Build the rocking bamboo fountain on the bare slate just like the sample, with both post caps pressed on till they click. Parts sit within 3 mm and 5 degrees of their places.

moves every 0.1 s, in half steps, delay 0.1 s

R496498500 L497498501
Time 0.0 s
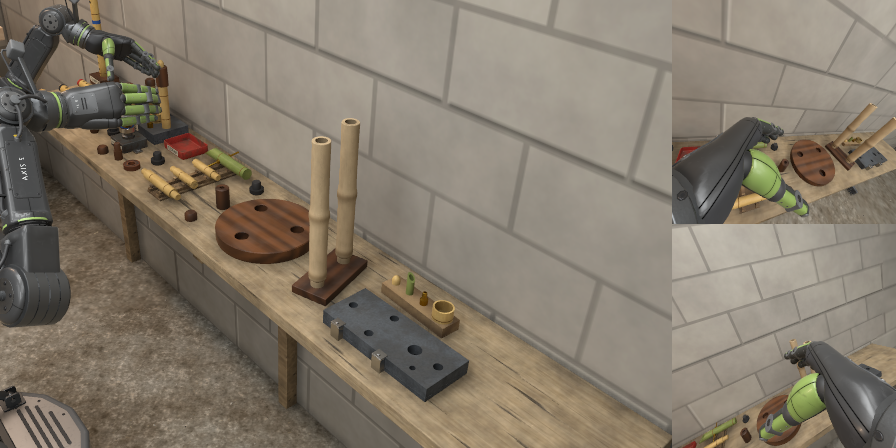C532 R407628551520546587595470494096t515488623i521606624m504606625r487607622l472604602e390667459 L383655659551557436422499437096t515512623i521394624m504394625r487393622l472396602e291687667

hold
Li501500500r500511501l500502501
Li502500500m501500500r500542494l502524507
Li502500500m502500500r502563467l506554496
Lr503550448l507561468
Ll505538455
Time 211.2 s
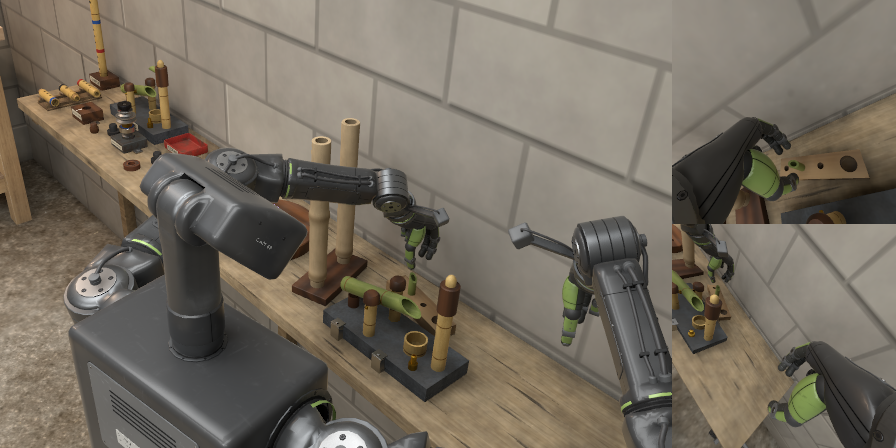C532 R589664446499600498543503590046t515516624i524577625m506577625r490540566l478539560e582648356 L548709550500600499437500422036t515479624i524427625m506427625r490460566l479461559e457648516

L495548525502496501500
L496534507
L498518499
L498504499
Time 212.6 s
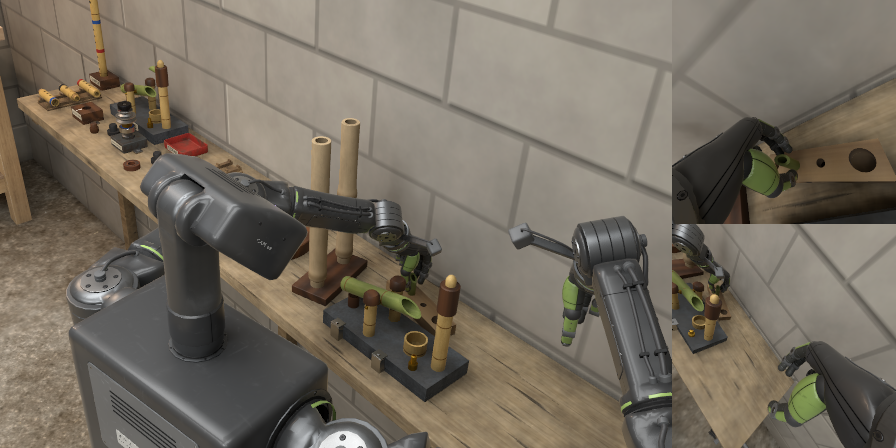C532 R589664446499600498543503590046t515516624i524577625m506577625r490540566l478539560e582648356 L548728554501600501437501422023t515473624i524436625m506434625r490460566l479461559e460660516

Lt500497500i500505500m500504500
L497498501t500497500i500505500m500505500
Lt499502500i500505500m500505500
Li500505500m500505500
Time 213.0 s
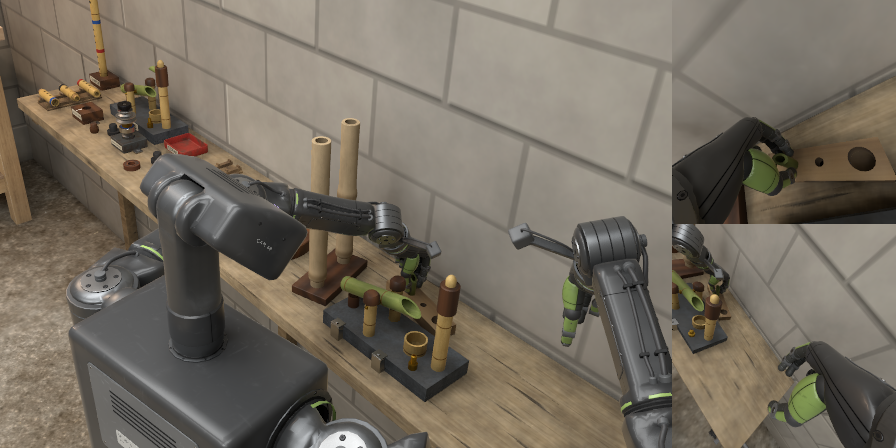C532 R589664446499600498543503590046t515516624i524577625m506577625r490540566l478539560e582648356 L548728554501600501438501422015t516470624i524442625m506439625r490460566l479461559e460660516

Li500506500m500505500
Li500505500m500505500
Li500501499m500505500
Lt501496500i499503499m500501499
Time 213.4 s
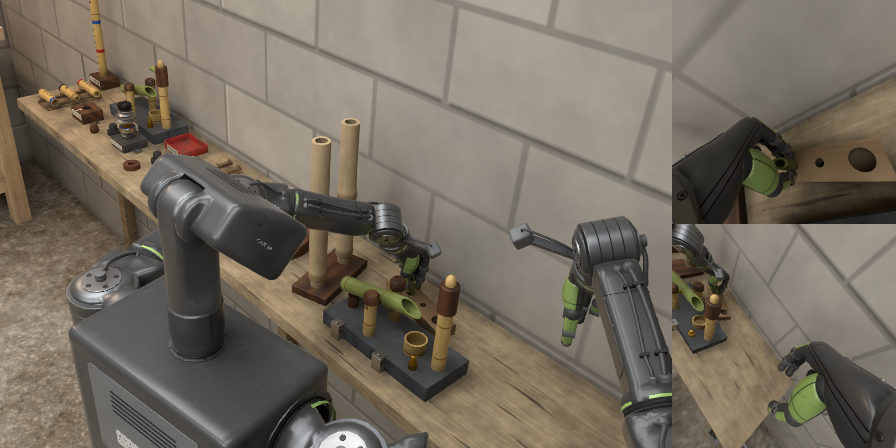C532 R589664446499600498543503590046t515516624i524577625m506577625r490540566l478539560e582648356 L548729555501600501438501422012t515473624i524447626m506445626r490460566l479461559e460660516

Lt501492499i499503499m500501499r500499498l500499498
Lr500500497l500500497
Lt500493499i499505499m500503499r500500497
L497494498t500495499i499504499r500500497l500500498
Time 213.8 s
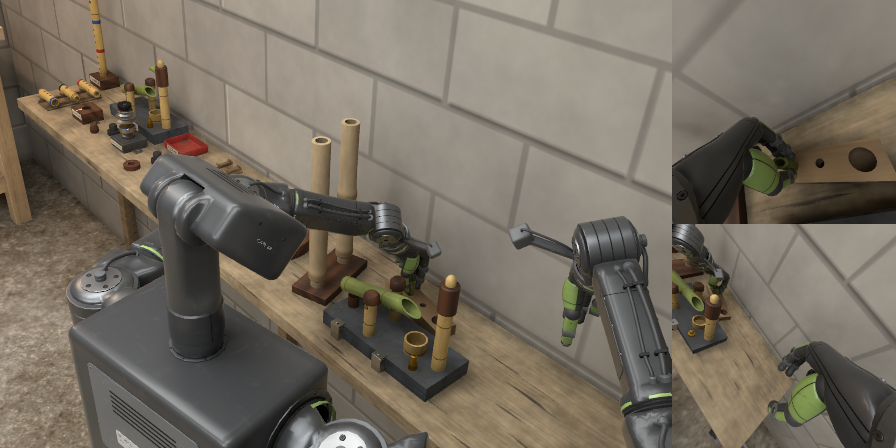C532 R589664446499600498543503590046t515516624i524577625m506577625r490540566l478539560e582648356 L548729554501600501437501422010t515471624i524448626m506445626r490459564l479461558e460660516

L497478498l500499498
L498458499r500499498
L497440498
L494430490498500499500e492462502
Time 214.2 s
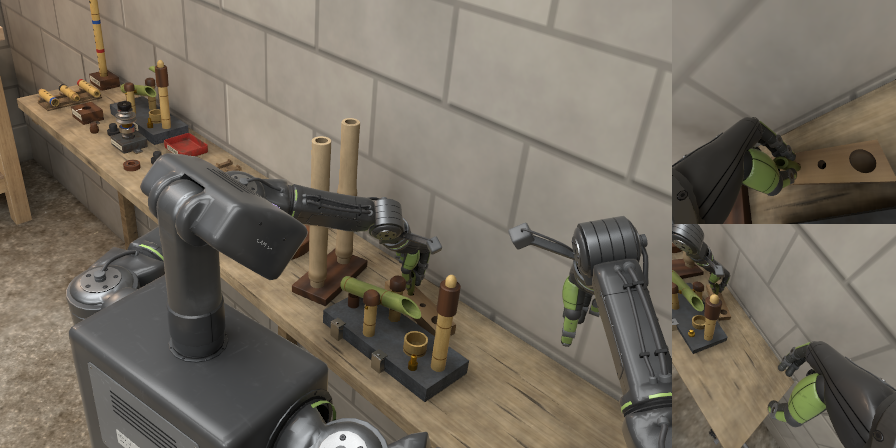C532 R589664446498600498543503590046t515516624i524577625m506577625r490540566l478539560e582648356 L548724554501600501438501422009t515471625i524448626m506446626r490459561l478460555e459658516

L492420474491500495500e479450504
L487414460487500490500
L482414443484500488500
L481420430482500487500
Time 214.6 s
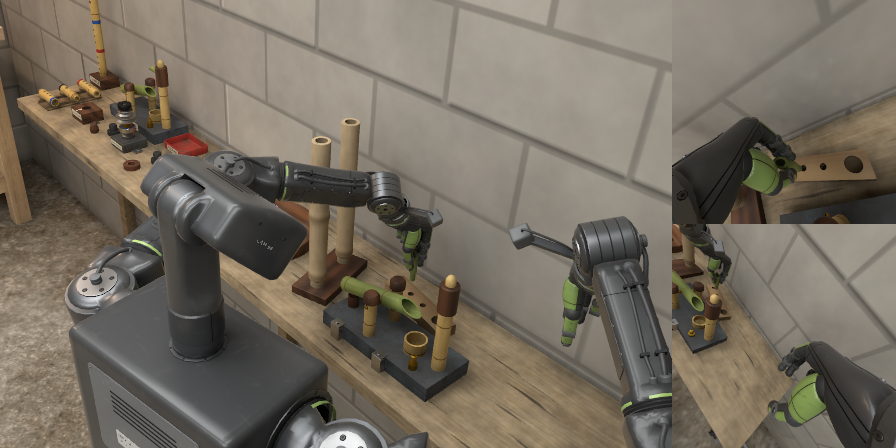C532 R589664446498600498543503590046t515516624i524577625m506577625r490540566l478539560e582648356 L547708549504600496438500422009t515471625i524448626m506446626r490459560l478460555e454648517

L479426422483500485500t500494499
L479430418481500484500t500493498m500503498l501500499
L478434415479500485500r500499499e454470503
L476438414477500484500l500499499e457474502
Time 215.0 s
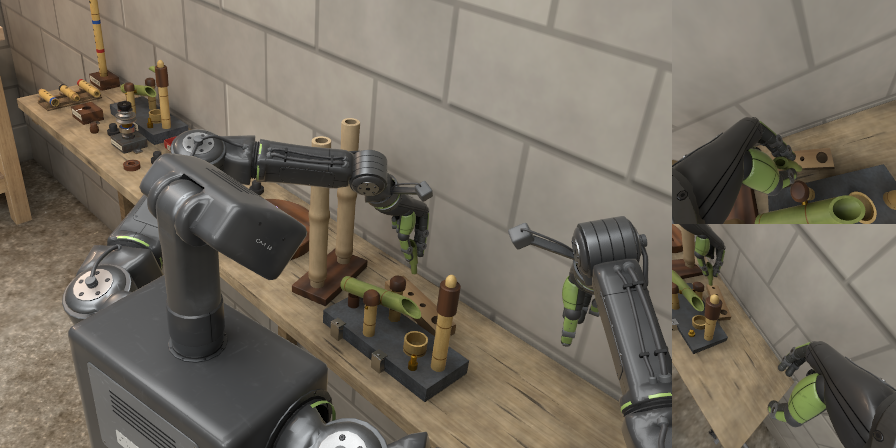C532 R589664446498600498543503590046t515516624i524577625m506577625r490540566l478539560e582648356 L543693533515597484438497422009t515471625i524448626m506446626r490459560l479460555e443641520

L476444411476500481500e454480503
L476448411474500480500
L475452413471500478500
L475458420469500477500
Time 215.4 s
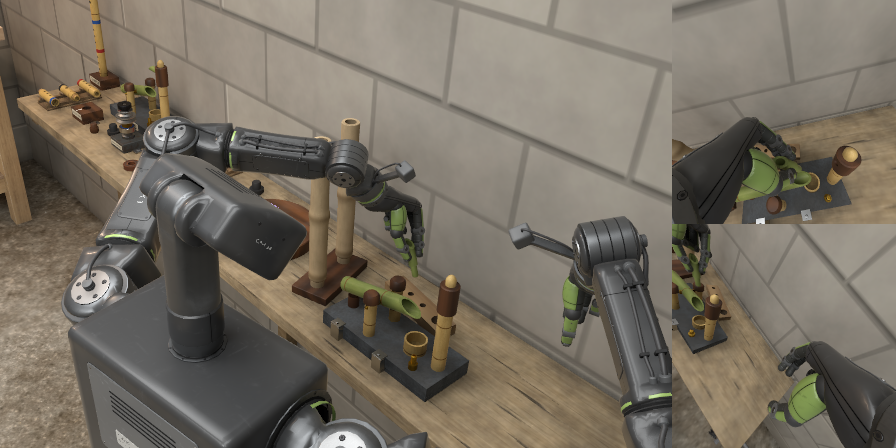C532 R589664446498600498543503590046t515516624i524577625m506577625r490540566l478539560e582648356 L539680513528591468437492423009t515471624i524448626m506445625r490458559l478459554e433636520

L476468430469502477500
L479478441469502477500
L483488455470502475500
L486494469470502475500e463532508
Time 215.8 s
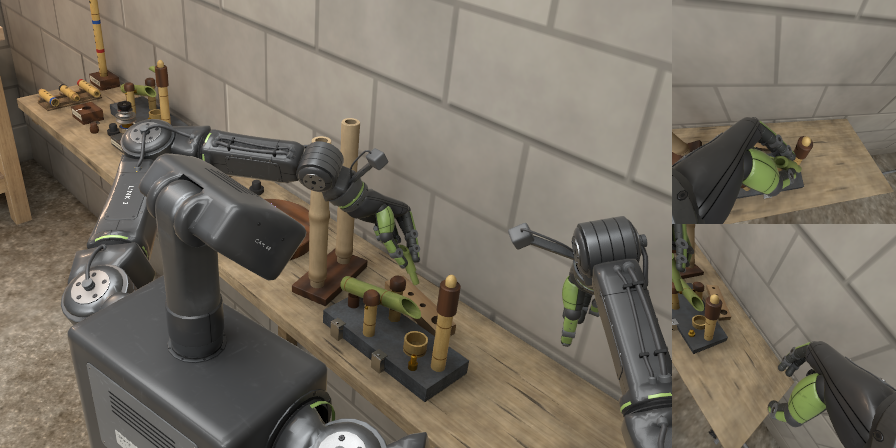C532 R589664446498600498543503590046t515516624i524577625m506577625r490540566l478539560e582648356 L535673497541575449435486426009t515471624i524448626m506445625r490458559l478459554e424639522

L487502483469502477500
L490510494469502477500
L492520509469502477500
L496526523471504478500
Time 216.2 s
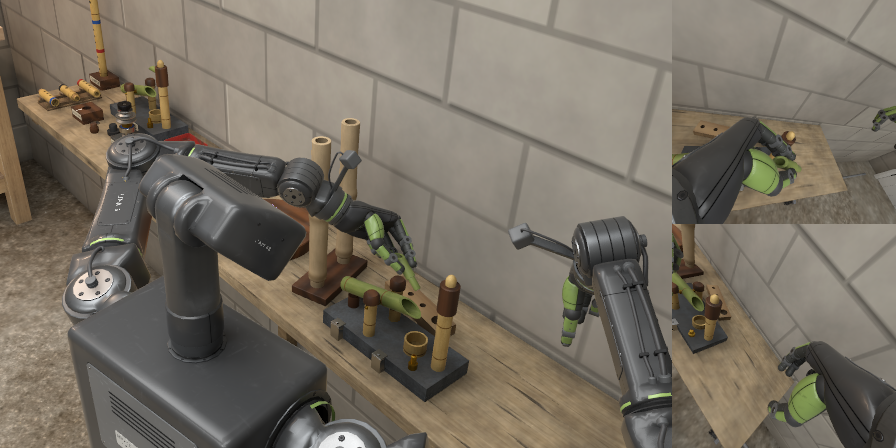C532 R589664446498600498543503590046t515516624i524577625m506577625r490540566l478539560e582648356 L533673492553551432430480431009t515471624i524448626m506445625r490458559l478459554e414651524

L499534537472504477500
L504540549472502477500
L510548562471502478500
L516552567471502478500
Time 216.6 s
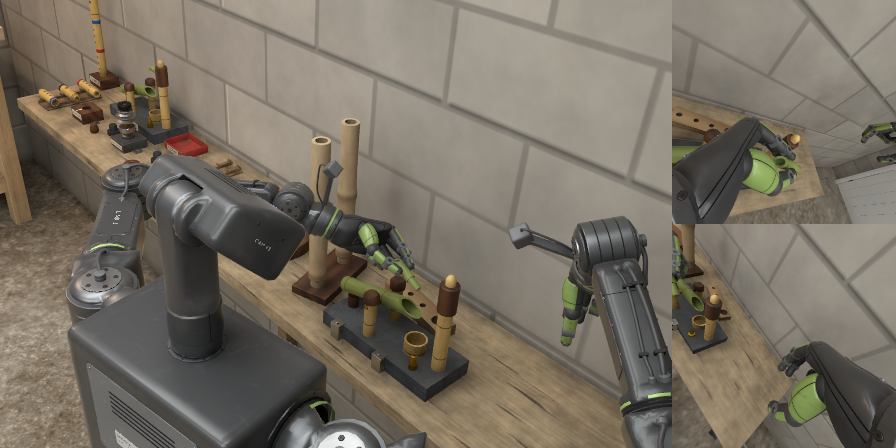C532 R589664446499600498543503590046t515516624i524577625m506577625r490540566l478539560e582648356 L534679499557530423426478437009t515471624i524448626m506445625r490458559l478459554e412663525

L522552562473502479500
L525546548475502483500
L527530521484502488500
L523516500492500493500
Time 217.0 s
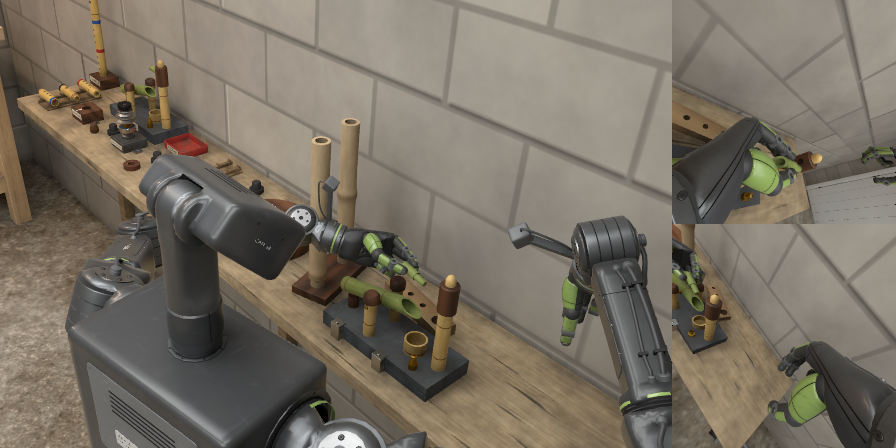C532 R589664446499600498543503590046t515516624i524577625m506577625r490540566l478539560e582648356 L539689512558505419421476443009t515471624i524448626m506445625r490458559l478459554e417687521

L514504492
hold
L499498497
L498498499
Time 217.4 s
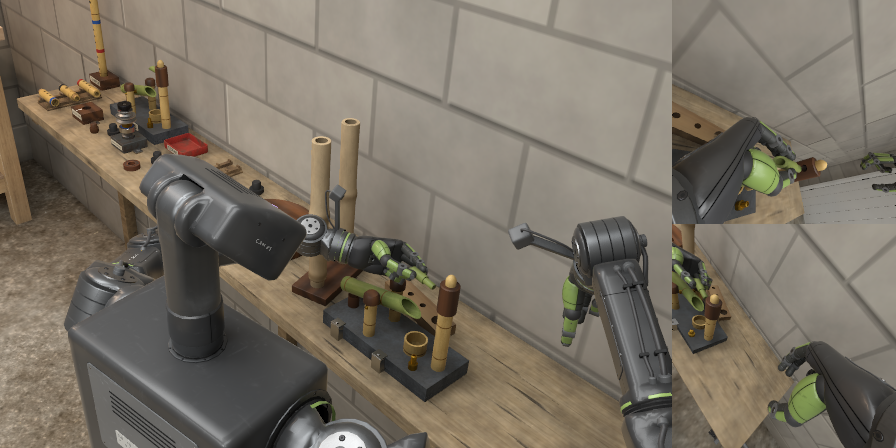C532 R589664446499600498543503590046t515516624i524577625m506577625r490540566l478539560e582648356 L543691512558500418421477444009t515471624i524448626m506445625r490458559l478459554e421692520

hold
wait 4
L498498496498498499500
L500498493498494496500
L501498491496492495500
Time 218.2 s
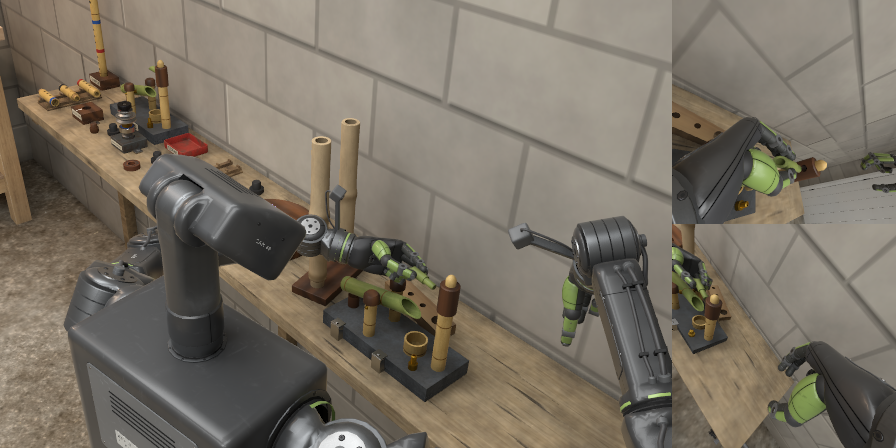C532 R589664446499600498543503590046t515516624i524577625m506577625r490540566l478539560e582648356 L543691511558500419421477443009t515471624i524448626m506445625r490458559l478459554e421692520

L499498490495490497500
L498498492497492498500
L499496495498494496500
L499498497
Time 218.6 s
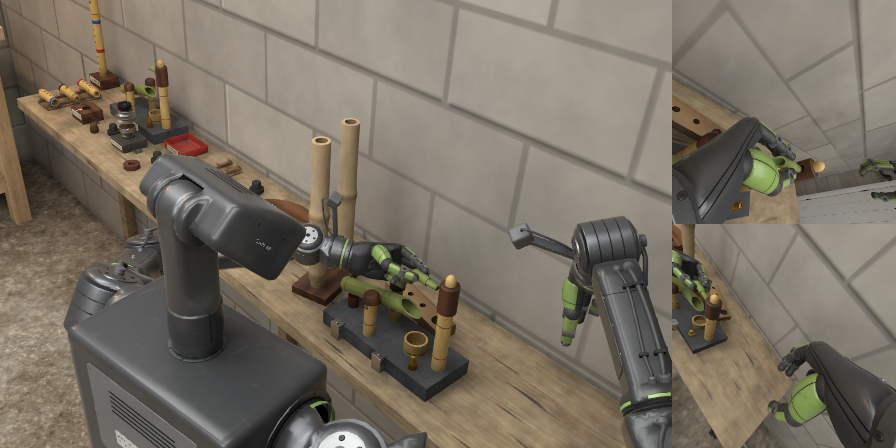C532 R589664446499600498543503590046t515516624i524577625m506577625r490540566l478539560e582648356 L543690510564496423424477439009t515471624i524448626m506445625r490458559l478459554e419693519

hold
hold
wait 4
L499496497500498500500
hold
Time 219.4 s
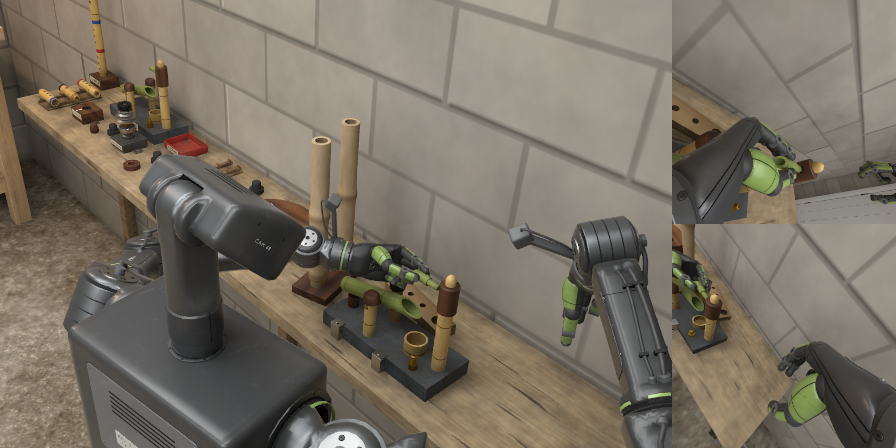C532 R589664446499600498543503590046t515516624i524577625m506577625r490540566l478539560e582648356 L544690510564495424425477438009t515471624i524448626m506445625r490458559l478459554e419693519

L499496497500498500500
L500498496
L500498496
L501498494
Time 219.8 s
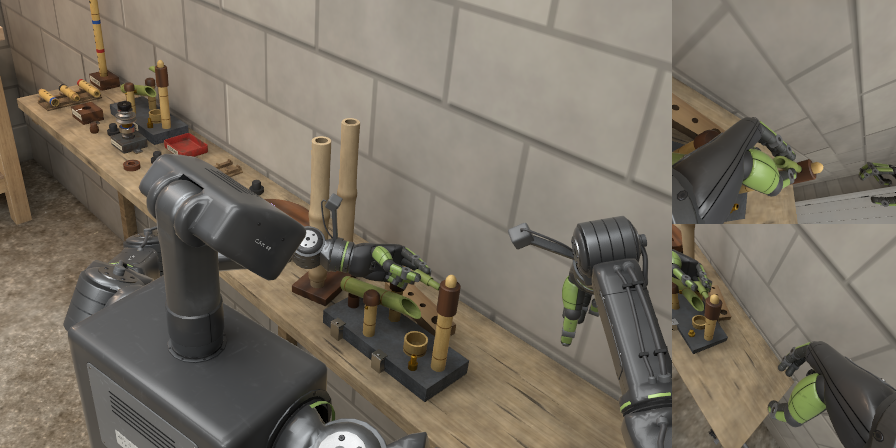C532 R589664446499600498543503590046t515516624i524577625m506577625r490540566l478539560e582648356 L544690509565495424426477437009t515471624i524448626m506445625r490458559l478459554e419692519

L502498492
L505498491
L505498491
L504498493
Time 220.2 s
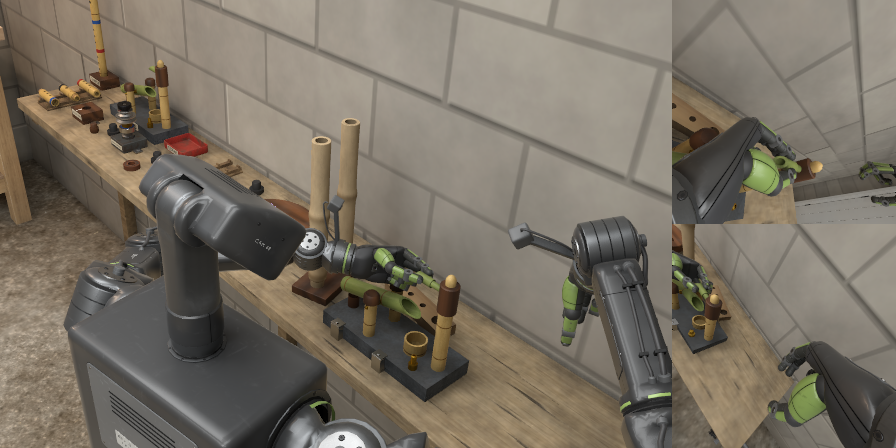C532 R589664446499600498543503590046t515516624i524577625m506577625r490540566l478539560e582648356 L545690508565495424426477437009t515471624i524448626m506445625r490458559l478459554e420692520

L505498491
L505498491
L503498490
L503498490
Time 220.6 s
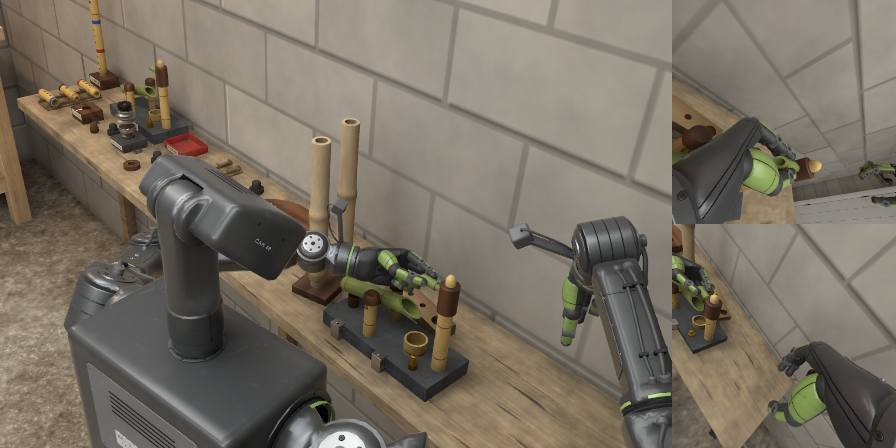C532 R589664446499600498543503590046t515516624i524577625m506577625r490540566l478539560e582648356 L547690506565495424426477437009t515471624i524448626m506445625r490458559l478459554e421691520

L505498491
L505498491
L503498495498500499500
L501500498496502495500
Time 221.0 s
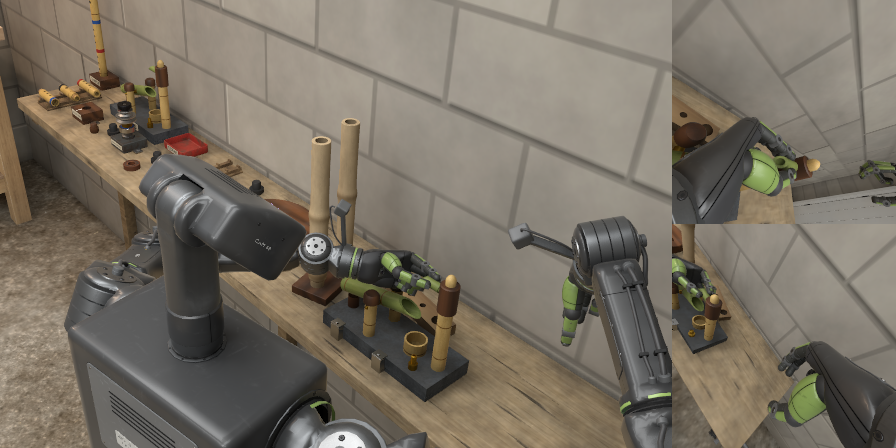C532 R589664446499600498543503590046t515516624i524577625m506577625r490540566l478539560e582648356 L548690504565495424426477437009t515471624i524448626m506445625r490458559l478459554e422691520

L497502501496502495500
hold
hold
hold
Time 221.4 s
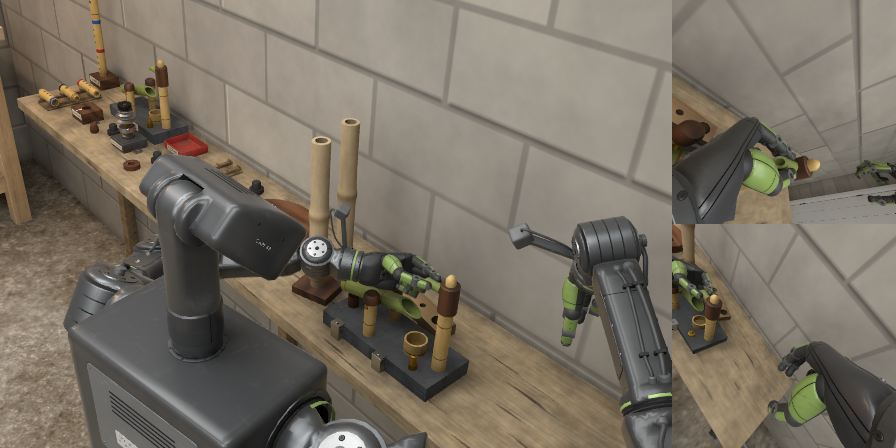C532 R589664446499600498543503590046t515516624i524577625m506577625r490540566l478539560e582648356 L548691504564492424424477439009t515471624i524448626m506445625r490458559l478459554e423695518

hold
L497498501t500497499i500501499m500502499
Lt499500500i500501500m500501500
Lt500502500i500498500m500498500
Lt500504500i500495500m500495500
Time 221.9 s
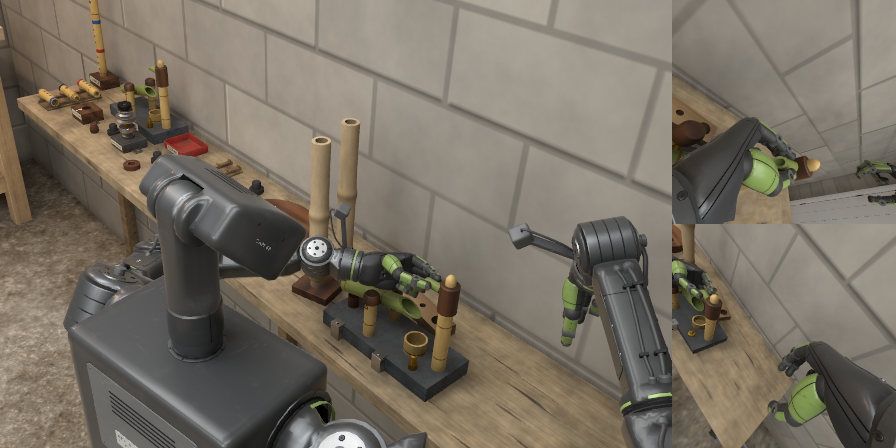C532 R589664446499600498543503590046t515516624i524577625m506577625r490540566l478539560e582648356 L548691504564492424424477438011t514472624i525448626m506445626r490458559l478459554e423695518

Lt500510500i500486499m500486500r500501502l500500501
Lt501515500i501474498m500483500r500500502l501502503
Lt501508500i499481499r500500502
Lt500499500i499490499r500500502l500501504
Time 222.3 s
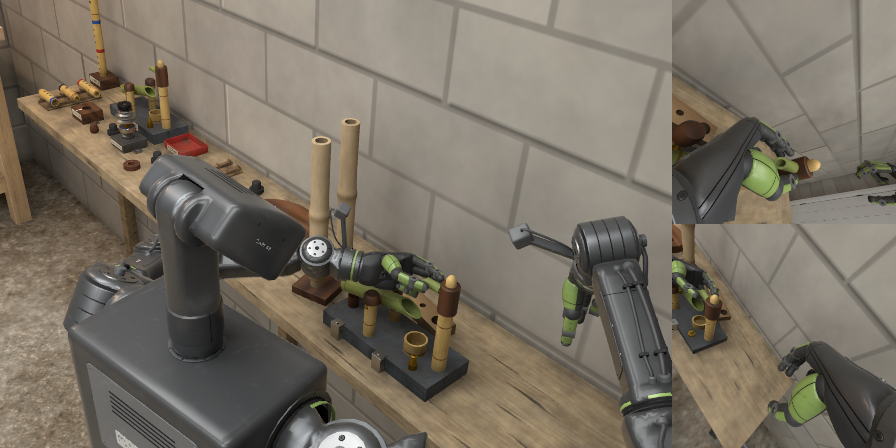C532 R589664446499600498543503590046t515516624i524577625m506577625r490540566l478539560e582648356 L548691504564492424424477438039t515484624i525430625m506430625r490458561l479460556e423695518

Lt500495500i499500500l500500502
Lr499500502l500500502
Lt500498500r499500502
Lr500500502l500500501
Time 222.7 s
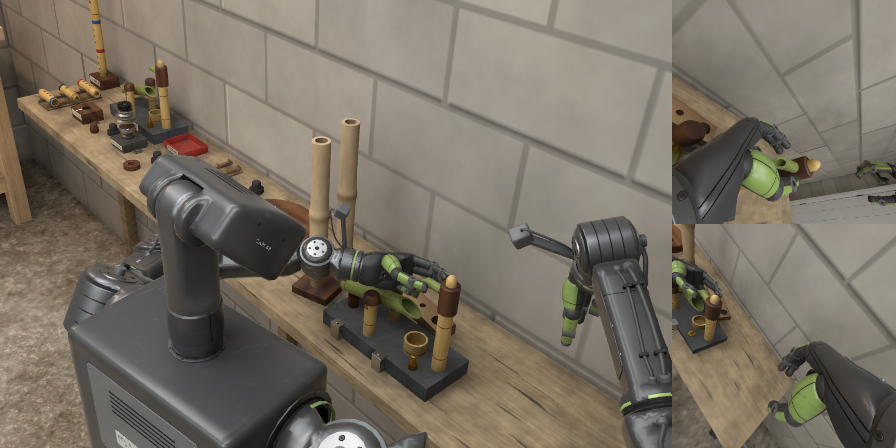C532 R589664446499600498543503590046t515516624i524577625m506577625r490540566l478539560e582648356 L548691504564492424424477438039t515481624i523427625m506426625r490459563l479461559e423695518

hold
Lr500501501
Lr500501501
hold
L494492503
L488482512
L483474518
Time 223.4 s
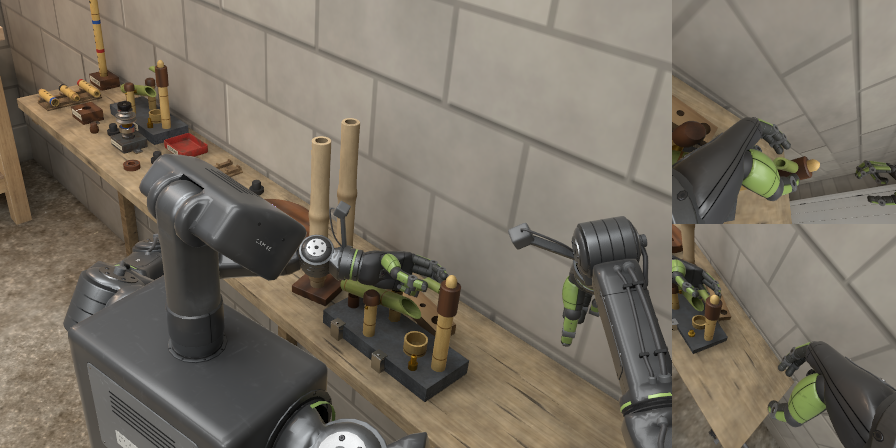C532 R589664446499600498543503590046t515516624i524577625m506577625r490540566l478539560e582648356 L548690505564492424424477438038t515480624i523427625m506426625r490460566l478461559e423694519

L479470520
L480472518e487482506
L485476514e490484506
L488484509e494490503
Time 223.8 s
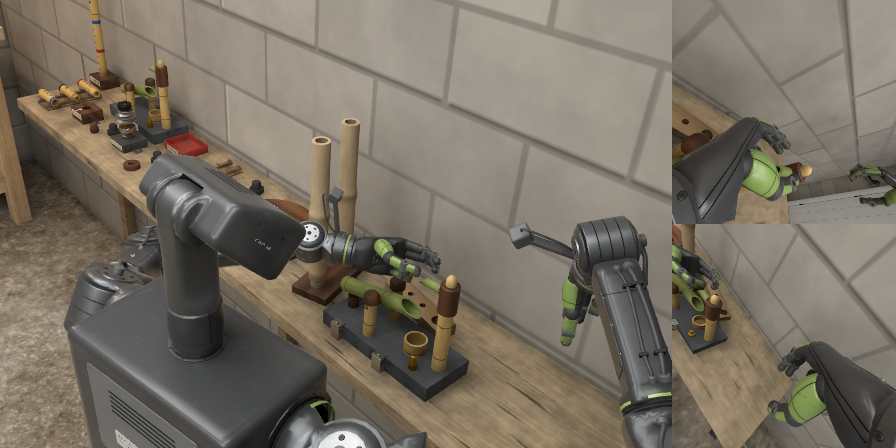C532 R589664446499600498543503590046t515516624i524577625m506577625r490540566l478539560e582648356 L544684509564492424425477438038t515480624i523427625m506426625r490460566l478461559e420691520

L494492503e497498501
L497494501e502500501
Re499496497 Le504502500
hold
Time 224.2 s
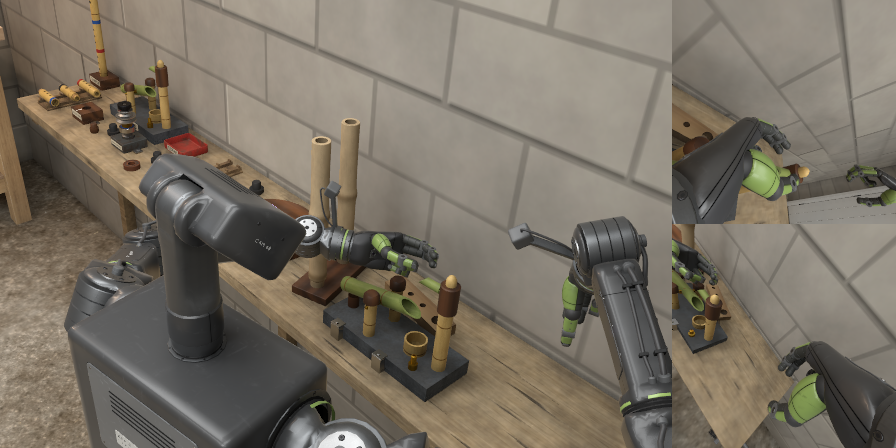C532 R589664446499600498543503590046t515516624i524577625m506577625r490540566l478539560e582648356 L544683510564492424424477439038t515480624i523427625m506426625r490460566l478461559e419690520

hold
hold
hold
L494482503
L486466508
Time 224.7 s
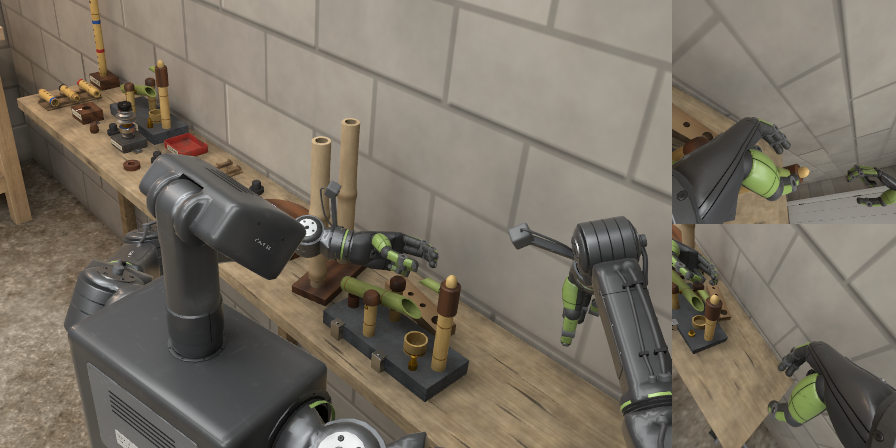C532 R589664446499600498543503590046t515516624i524577625m506577625r490540566l478539560e582647356 L544683510564492424424477439038t515480624i523427625m506426625r490460566l478461559e419690520

L470454508
L453450505
L434450501
L423454496e430470496
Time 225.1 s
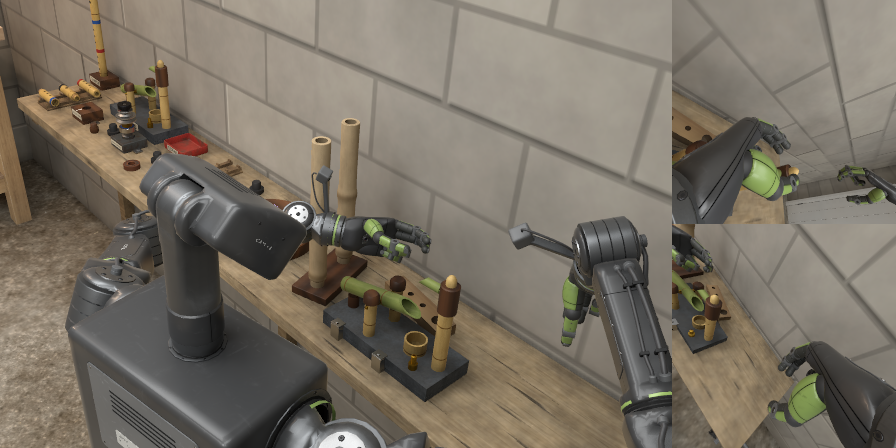C532 R589664446498600498543503590046t515516624i524577625m506577625r490540566l478539560e582647356 L538675512565492424425477438038t515480624i523427625m506426625r490460566l478461559e413684522

L427460494e435474492
L437466493e443478490
L455474494e461488491
L472484497e476494493
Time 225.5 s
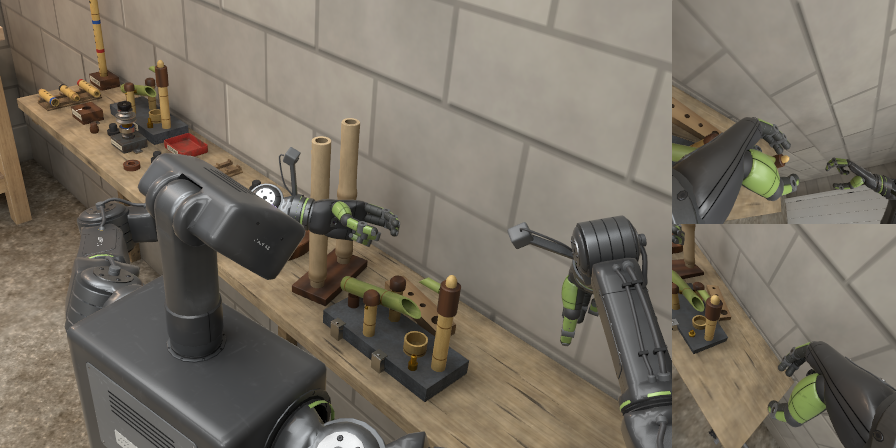C532 R588663446499600498543503590046t515516624i524577625m506577625r490540566l478539560e582647356 L523666511565492424425477438038t515480624i523427625m506426625r490460566l478461559e399678520

L485490498e489500496
Le498500499
hold
hold
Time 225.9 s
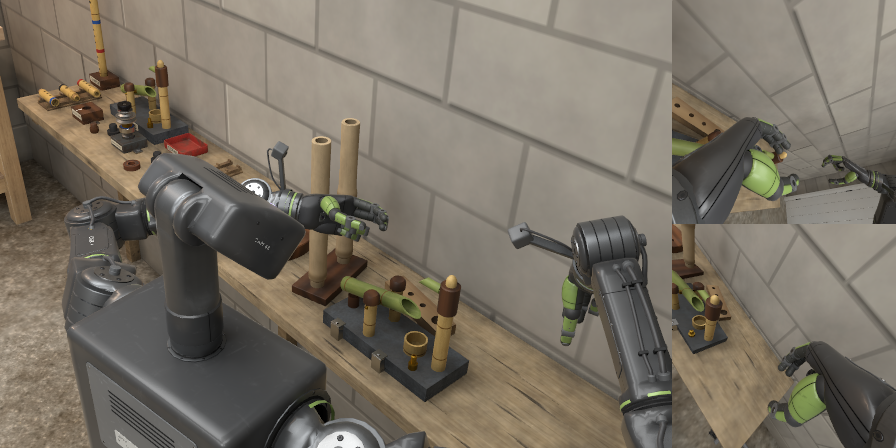C532 R589664446499600498543503590046t515516624i524577625m506577625r490540566l478539560e582647356 L519664511564492424425477438038t515480624i523427625m506426625r490460566l478461559e396677519

hold
hold
hold
L499498497
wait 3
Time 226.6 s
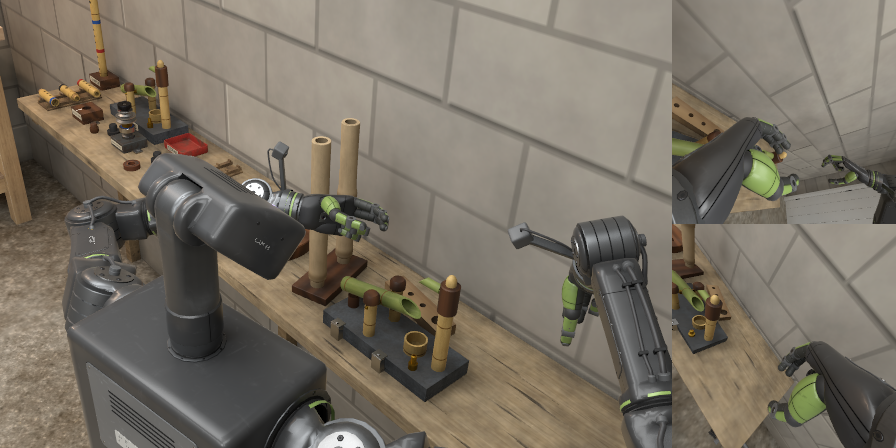C532 R589664446499600498543503590046t515516624i524577625m506577625r490540566l478539560e582647356 L520664510564492424425477438038t515480624i523427625m506426625r490460566l478461559e396677519

hold
hold
hold
hold
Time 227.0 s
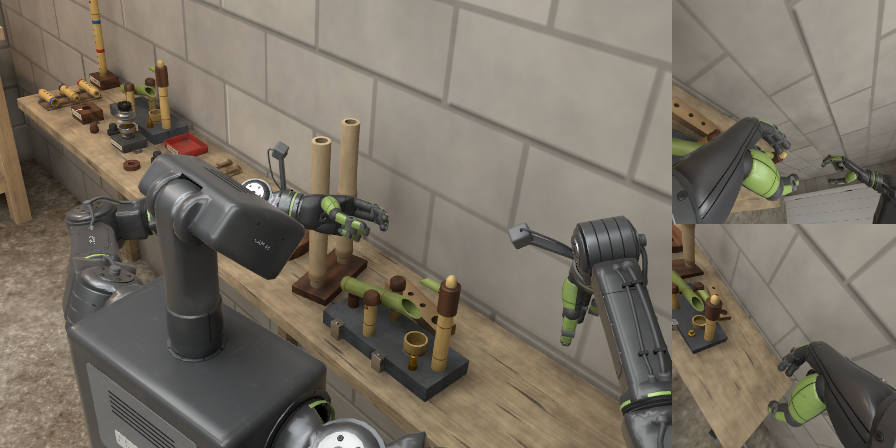C532 R589664446499600498543503590046t515516624i524577625m506577625r490540566l478539560e582647356 L520664510564492424425477438038t515480624i523427625m506426625r490460566l478461559e396677519

hold
hold
